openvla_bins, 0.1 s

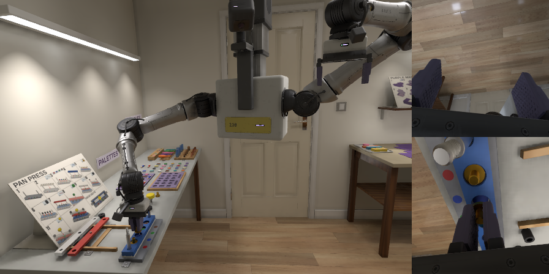R -258 335 860, 5 98 19, -99 3 10, 11. L 364 -152 613, 5 98 19, -90 -4 44, 94. Base. Camera 1333, -5 -98 -19

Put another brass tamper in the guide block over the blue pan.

128 130 129 128 128 128 22 128 128 128 128 128 128 255 128 128 128
